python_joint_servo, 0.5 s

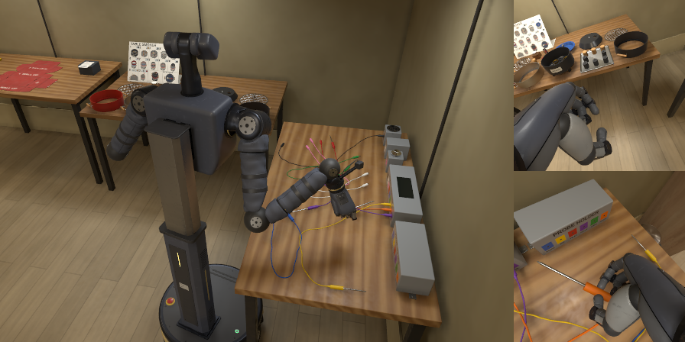R joints -28 11 71 131 21 -106 93, 145 -581 1007, 50 0 -86, -64 -67 -38, 2, tips 18 34 106, 19 57 108, 6 45 62, -10 43 56, -22 41 51. L joints -11 35 17 128 35 -78 42, 441 350 1024, 14 -31 -94, -91 -42 1, 12, tips 17 -27 107, 17 -66 108, 6 -44 74, -10 -40 66, -21 -39 60. Torso joints 831. Base. Camera -994 -758 2032, 72 35 -60, 43 -90 -1
right.servo_j([-0.497, 0.194, 1.236, 2.285, 0.371, -1.854, 1.625])
right.gripper.move(0.002)
right.move_thumb(0.018, 0.034, 0.106)
right.move_index(0.019, 0.057, 0.108)
right.move_middle(0.006, 0.045, 0.062)
right.move_ring(-0.010, 0.043, 0.056)
right.move_little(-0.022, 0.041, 0.051)
left.servo_j([-0.199, 0.615, 0.297, 2.242, 0.613, -1.365, 0.731])
left.gripper.move(0.012)
left.move_thumb(0.017, -0.027, 0.107)
left.move_index(0.017, -0.066, 0.108)
left.move_middle(0.006, -0.044, 0.074)
left.move_ring(-0.010, -0.040, 0.066)
left.move_little(-0.021, -0.039, 0.060)
torso.move(0.831)
base.move(0.000, 0.000, 0.000)

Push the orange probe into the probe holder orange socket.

right.servo_j([-0.677, 0.084, 1.352, 2.052, 0.424, -1.601, 1.777])
right.gripper.move(0.000)
right.move_thumb(0.018, 0.036, 0.105)
right.move_index(0.019, 0.053, 0.106)
right.move_middle(0.006, 0.045, 0.063)
right.move_ring(-0.010, 0.043, 0.057)
right.move_little(-0.022, 0.042, 0.051)
left.servo_j([-0.200, 0.614, 0.297, 2.243, 0.610, -1.365, 0.732])
left.move_middle(0.007, -0.044, 0.074)
